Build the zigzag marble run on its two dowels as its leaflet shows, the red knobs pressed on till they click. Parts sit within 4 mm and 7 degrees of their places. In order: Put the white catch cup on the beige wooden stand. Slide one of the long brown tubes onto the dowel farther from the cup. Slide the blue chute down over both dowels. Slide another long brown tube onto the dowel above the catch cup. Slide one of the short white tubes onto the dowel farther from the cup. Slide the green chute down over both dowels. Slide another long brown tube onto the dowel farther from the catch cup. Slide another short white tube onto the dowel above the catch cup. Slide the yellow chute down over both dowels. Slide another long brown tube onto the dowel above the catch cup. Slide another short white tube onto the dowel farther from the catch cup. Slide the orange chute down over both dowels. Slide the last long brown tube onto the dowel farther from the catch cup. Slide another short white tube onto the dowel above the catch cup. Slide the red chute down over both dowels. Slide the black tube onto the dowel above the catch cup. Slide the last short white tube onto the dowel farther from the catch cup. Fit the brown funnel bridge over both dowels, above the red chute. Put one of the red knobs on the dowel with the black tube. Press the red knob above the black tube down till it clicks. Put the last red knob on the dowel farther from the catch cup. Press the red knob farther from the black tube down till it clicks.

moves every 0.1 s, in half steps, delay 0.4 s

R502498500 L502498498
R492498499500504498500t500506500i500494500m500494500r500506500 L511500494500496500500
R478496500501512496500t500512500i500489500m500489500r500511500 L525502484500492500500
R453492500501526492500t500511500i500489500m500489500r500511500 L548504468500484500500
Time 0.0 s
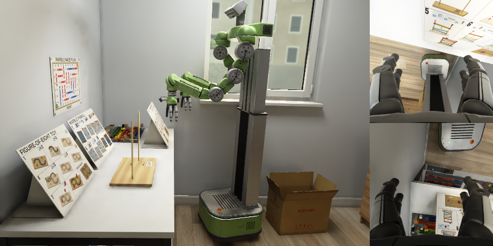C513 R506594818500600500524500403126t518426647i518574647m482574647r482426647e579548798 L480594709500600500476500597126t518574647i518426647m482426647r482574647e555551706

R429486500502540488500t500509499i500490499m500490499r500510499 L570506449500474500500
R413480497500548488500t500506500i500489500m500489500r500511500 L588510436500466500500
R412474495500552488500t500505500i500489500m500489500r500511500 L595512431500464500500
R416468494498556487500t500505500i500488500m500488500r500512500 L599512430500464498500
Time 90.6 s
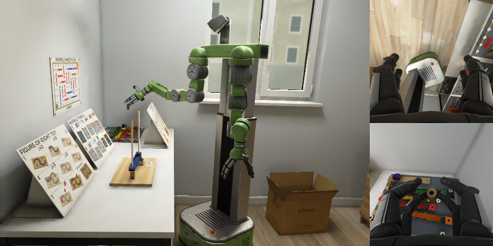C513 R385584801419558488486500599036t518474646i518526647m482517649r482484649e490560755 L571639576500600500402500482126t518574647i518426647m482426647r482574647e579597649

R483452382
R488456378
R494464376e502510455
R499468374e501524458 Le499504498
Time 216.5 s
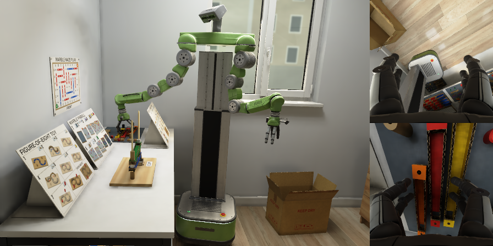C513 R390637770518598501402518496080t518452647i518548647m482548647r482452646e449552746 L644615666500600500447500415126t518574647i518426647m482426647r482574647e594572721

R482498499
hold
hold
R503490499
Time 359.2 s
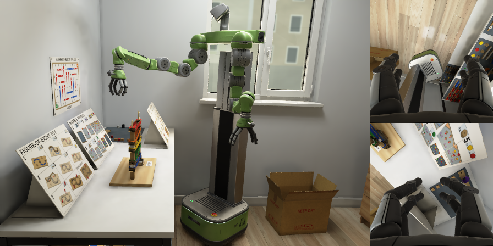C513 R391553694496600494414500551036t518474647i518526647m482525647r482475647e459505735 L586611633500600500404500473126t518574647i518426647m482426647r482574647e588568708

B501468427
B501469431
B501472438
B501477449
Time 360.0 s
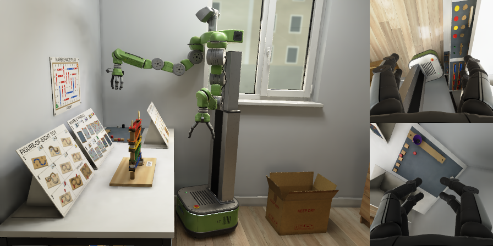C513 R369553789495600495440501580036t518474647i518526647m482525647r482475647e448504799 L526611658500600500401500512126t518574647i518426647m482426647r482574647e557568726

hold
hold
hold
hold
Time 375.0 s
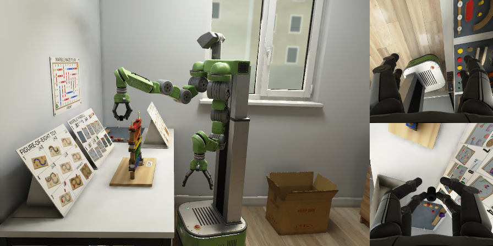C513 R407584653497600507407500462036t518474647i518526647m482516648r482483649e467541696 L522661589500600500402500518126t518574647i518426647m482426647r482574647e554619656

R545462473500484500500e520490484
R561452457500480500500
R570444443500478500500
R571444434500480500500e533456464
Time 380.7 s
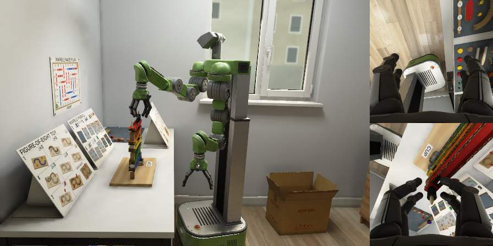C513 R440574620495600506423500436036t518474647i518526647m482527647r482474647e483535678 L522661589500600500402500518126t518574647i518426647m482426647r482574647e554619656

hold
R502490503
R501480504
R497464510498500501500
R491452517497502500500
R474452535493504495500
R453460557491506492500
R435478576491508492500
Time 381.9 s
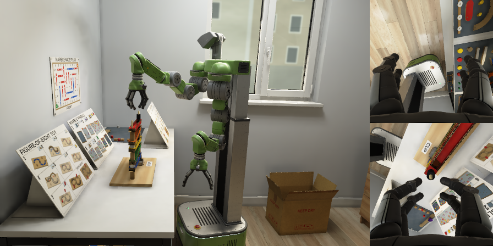C513 R432562629499600501421499438036t518474647i518526647m482526646r482474647e480526684 L522661589500600500402500518126t518574647i518426647m482426647r482574647e554619656

R434540590499512498500 Le500496500
R438544592500510500500
R444546594500510500500
R449548596501508502500
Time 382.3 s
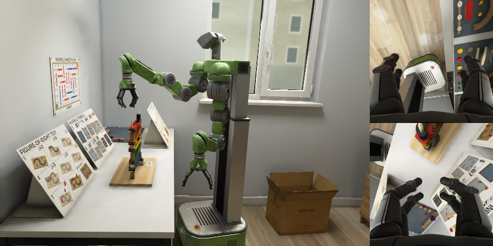C513 R416565647502600496417499444036t518474647i518526647m482526646r482474647e471528695 L522661589500600500402500518126t518574647i518426647m482426647r482574647e554619656

R450544598501506502500
R455542601504504502500
R456536603
R459530606505500503500
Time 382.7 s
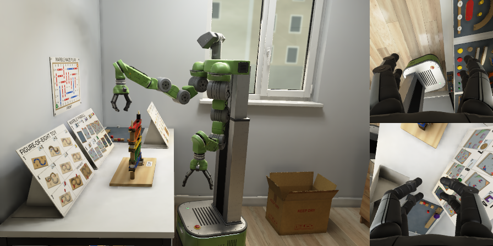C513 R403575666503600495413500451036t518474647i518526647m482526646r482474647e464538705 L522661589500600500402500518126t518574647i518426647m482426647r482574647e554618656

R458522609507496505500
R460512611511492507500e483512544
R461502609513488507500e484502541
R465492604515484509500e486498537
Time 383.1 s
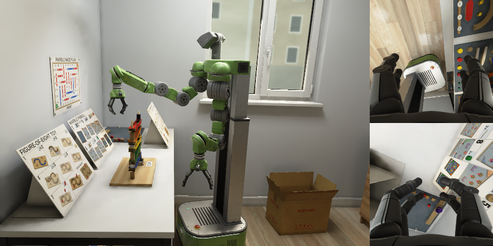C513 R392583687501600497412500453036t518474647i518526647m482526646r482474647e460545715 L522660589500600500402500518126t518574647i518426647m482426647r482574647e554618656

R466484596513482510500e488498533
R474482571512484509500e491496525
R484486548509488505500
R494490522505494503500
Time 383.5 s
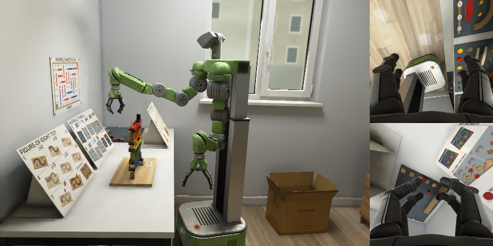C513 R383586710497600504415500447036t518474647i518526647m482526646r482474647e456548725 L522660590500600500402500518126t518574647i518426647m482426647r482574647e554618656

hold
hold
hold
hold
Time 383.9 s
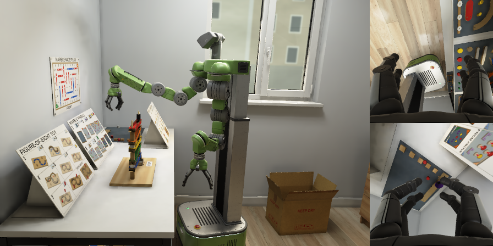C513 R378583724492599510421500438036t518474647i518526647m482526646r482474647e455548730 L522660590500600500402500518126t518574647i518426647m482426647r482574647e554618656

hold
hold
R502498499
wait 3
B499497500
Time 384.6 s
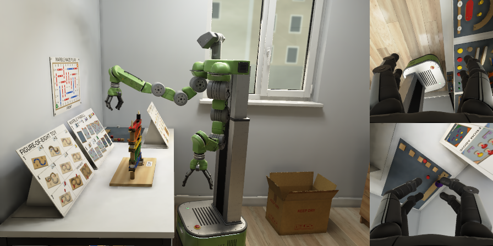C513 R378583724491599511421500438036t518474647i518526647m482526646r482474647e455548731 L522660590500600500402500518126t518574647i518426647m482426647r482574647e554618656

B498490500
B496478500
B493466500
B490455500
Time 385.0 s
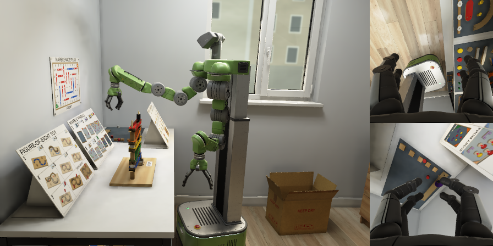C513 R378583724491599511421500438036t518474647i518526647m482526646r482474647e455548731 L522660590500600500402500518126t518574647i518426647m482426647r482574647e554618656

B489447500
B488441500
B487438500
R502500496 B486436500
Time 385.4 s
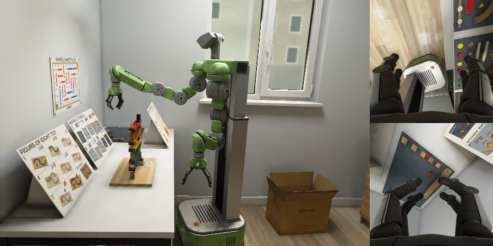C513 R377583734491599511421500438036t518474647i518526647m482526646r482474647e454548739 L521661600500600500402500518126t518574647i518426647m482426647r482574647e554618665

B487436500
B488438500
B488444500
B489451500
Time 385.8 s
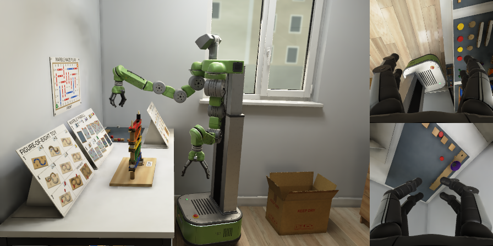C513 R377583760491599511421500438036t518474647i518526647m482526646r482474647e453548764 L521660626500600500402500518126t518574647i518426647m482426647r482574647e553618689

B492460500
B494471500
B496483500
hold
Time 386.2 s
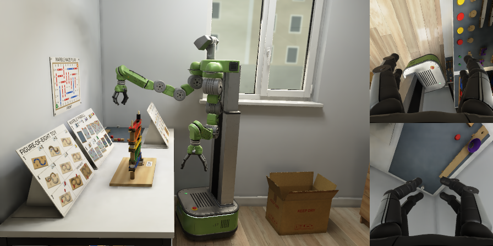C513 R375583787491599510421499438036t518474647i518526647m482526646r482474647e452548790 L519660652500600499402500518126t518574647i518426647m482426647r482574647e552618716

hold
hold
hold
hold
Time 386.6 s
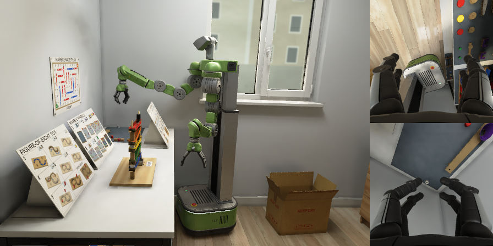C513 R375583798491599510421499438036t518474647i518526647m482526646r482474647e452548803 L519660663500600500402500518126t518574647i518426647m482426647r482574647e552618729

R513488513500498500500
R527474522501496502500
R547456534504492505500
R565446548507488505500
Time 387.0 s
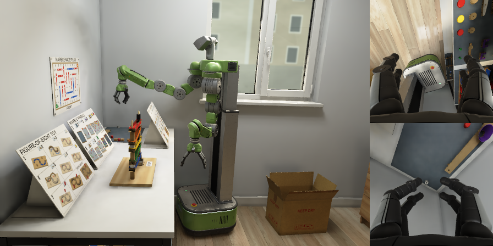C513 R375583796491599511421500438036t518474647i518526647m482526646r482474647e452548803 L519661662500600500402500518126t518574647i518426647m482426647r482574647e552618729

R569456562511486507500
R562480573512490509500
R540524573509496505500e545540525
R513562566507504502500e527550525 Le499500498
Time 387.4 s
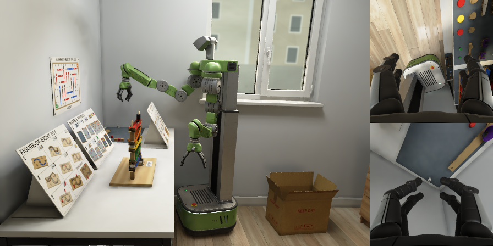C513 R382577802488599512424499435036t518474647i518526647m482526646r482474647e457548805 L519660663500600500402500518126t518574647i518426647m482426647r482574647e552618730

R486592554503510498500e503546520
R467602542499514496500e484536518
R455606530495514494500e467534516 Le500500500
R447604524492512496500
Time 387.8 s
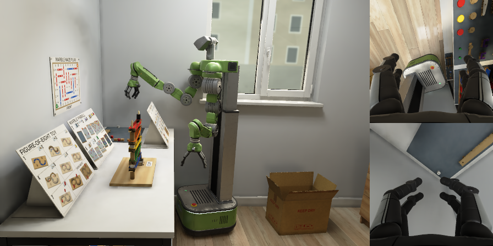C513 R392576816481597518428499430036t518474647i518526647m482526646r482474647e470553811 L519660663500600500402500517126t518574647i518426647m482426647r482574647e552619729

R441602516492508496500
R435598508492504496500
R432590500493498498500e437512507 Le500498500
R432580495494492499500
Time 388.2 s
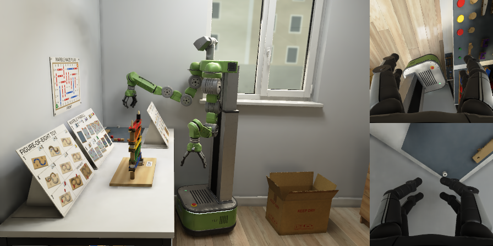C513 R385598824487598517422501438036t518474647i518526647m482526646r482474647e467561815 L519660663500600500402500518126t518574647i518426647m482426647r482574647e552619729

R448558492496492501500
R468532495497494502500
R486514496
R495504497
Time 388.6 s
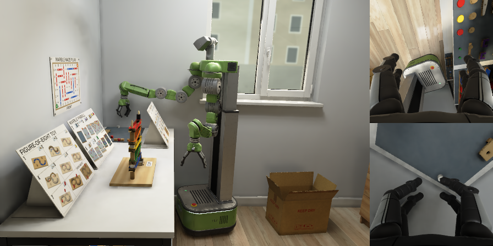C513 R371618826492599512421501439036t518474647i518526647m482526646r482474647e455564818 L519660663500600500402500518126t518574647i518426647m482426647r482574647e552618729

hold
hold
R502500499
hold
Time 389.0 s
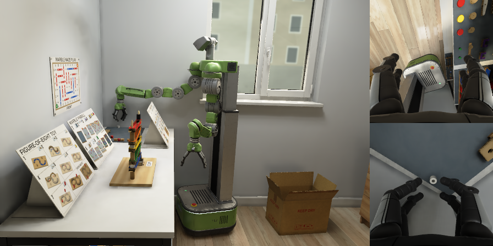C513 R364625825492599510423500436036t518474647i518526647m482526646r482474647e447562818 L519660663500600500402500518126t518574647i518426647m482426647r482574647e552618730

hold
R502506499
R502516496
R501530494
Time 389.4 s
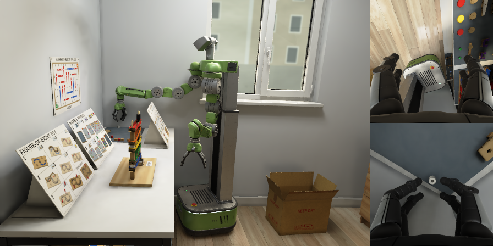C513 R364626825491599510423500436036t518474647i518526647m482526646r482474647e447562818 L519660663500600500402500518126t518574647i518426647m482426647r482574647e552618730

R501538494503498500500
R502544496
R502544499
R503536500
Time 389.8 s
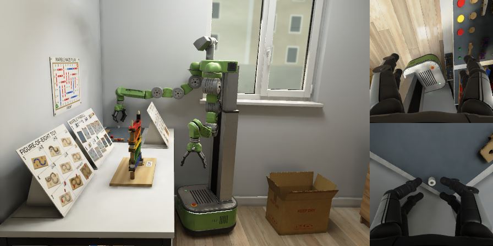C513 R364628824491599510423500436036t518474647i518526647m482526646r482474647e447563818 L519660663500600500402500518126t518574647i518426647m482426647r482574647e552618730

R503524500
R503514500
R503506500
R502502499
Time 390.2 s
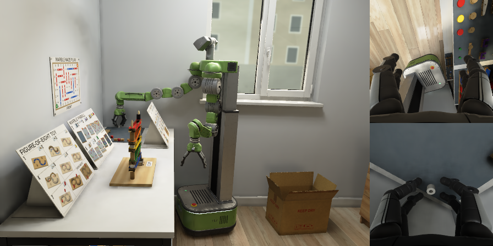C513 R364638824491599511424501435036t518474647i518526647m482526646r482474647e446565817 L519660663500600500402500518126t518574647i518426647m482426647r482574647e552618730

hold
R503500500i500501500
hold
hold
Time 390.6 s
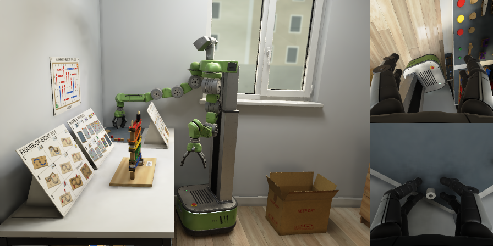C513 R364641824491599511424500435035t518474647i518525647m482526646r482474647e446566817 L519660663500600500402500518126t518574647i518426647m482426647r482574647e552618730

R504498502498502501500
Ri500502501
R504496502i500501501
hold
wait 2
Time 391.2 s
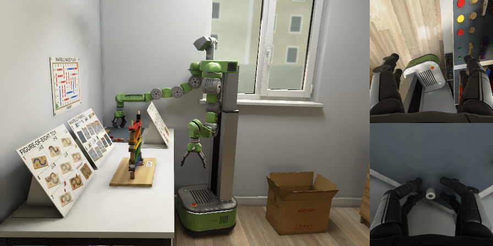C513 R364641824491599511423500436035t518474647i518525646m482526646r482474647e446566817 L519660663500600500402500518126t518574647i518426647m482426647r482574647e552618730

hold
Rm500490501r500508500
Ri500499499m500491501r500510500
Rm500490500r500510500
Rm500491500r500509500
Rm500491499r500509499
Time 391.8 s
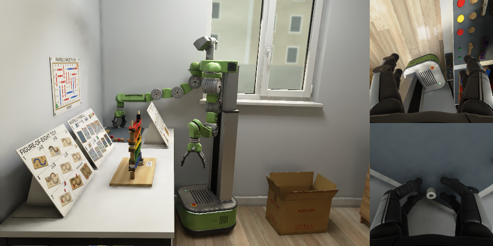C513 R364641824491599510423500436036t518474647i518527647m482526646r482474647e446566817 L519660663500600500402500518126t518574647i518426647m482426647r482574647e552618730

Rm500487498r500512498
Rm500486496r500513497
hold
Rr500513496
hold
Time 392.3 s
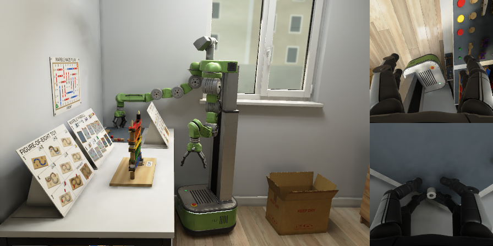C513 R364640824491599511423500436035t518474647i518525646m482517648r482483648e446566817 L519660663500600500402500518126t518574647i518426647m482426647r482574647e552618730

hold
R504492499
R504478499
R505454496500496500500
R508432491500490500500
R515414483499482498500
R520402480500474497500
R523398474502468499500e515478490
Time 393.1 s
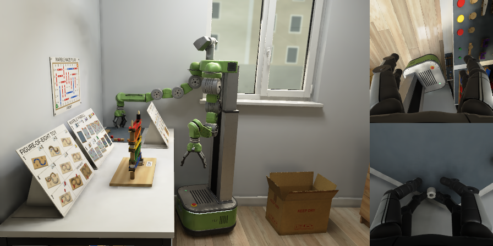C513 R364639824491599511423500436035t518474647i518525646m482516649r482483649e446566817 L519660663500600500402500518126t518574647i518426647m482426647r482574647e552618730

R525398470500466500500e514478489
R522400467499466498500e511472489
R522402467500466497500e506462488
R521404466500466497500e505452486 Le499506498
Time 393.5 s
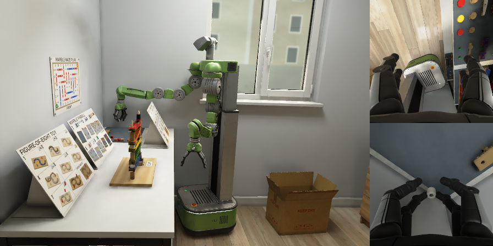C513 R366622821490599509432500427035t518474647i518525646m482516649r482483649e450563816 L519660663500600500402500518126t518574647i518426647m482426647r482574647e552618730

R520402461499464498500
R518400458499464498500
R515394460499466498500
R512394463500468497500e492428483
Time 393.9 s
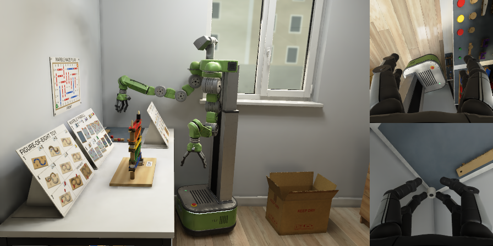C513 R370602814487599507451500413035t518474647i518525646m482516649r482483649e453559814 L519660663500600500402500518126t518574647i518426647m482426647r482574647e552617730

R509400470500472500500e489436486
R507424479500478500500
R506452488500486500500
R503476495
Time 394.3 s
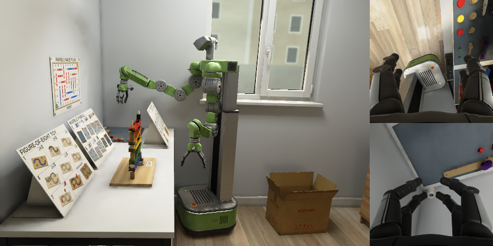C513 R374581806486599503475500403035t518474647i518525646m482516649r482483649e454546811 L519660663500600500402500518126t518574647i518426647m482426647r482574647e552618730

R502488499499498498500
hold
hold
hold
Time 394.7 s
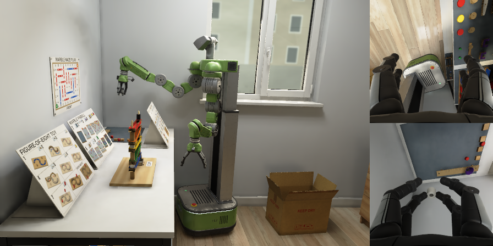C513 R375565801486599501491500400035t518474647i518525646m482516649r482483649e453535809 L519660663500600500402500518126t518574647i518426647m482426647r482574647e552618730

R503494500 L503494500
R503482500e499488498 L503482500e499490498
R503464500e499472498 L500468500e499474496
R504450502e499456498 L500454500e499462496
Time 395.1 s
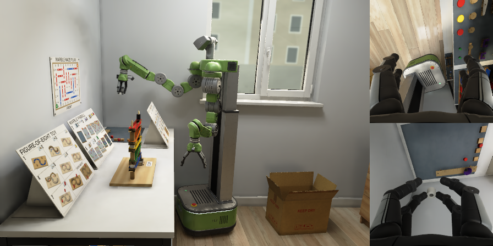C513 R375564801487599501492500400035t518474647i518525646m482516649r482483649e453534809 L519660663500600500402500518126t518574647i518426647m482426647r482574647e552618730

R504448502e500452500 L503450500e499458496
R503456500e500458500 L503456500e499458498
R503458500e499460498 L501458502e499458498
R503458500e499460498 L500458500e499458498
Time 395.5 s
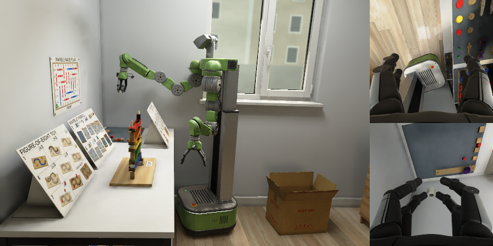C513 R375558801487599501492500400035t518474647i518525646m482516649r482483649e453530809 L519656663500600500402500518126t518574647i518426647m482426647r482574647e552615729

R503458500e500460500 L500458500e499458498
R503468500e500468500 L503466500e500460500
R503482500e499482498 L503482500e501472502
hold
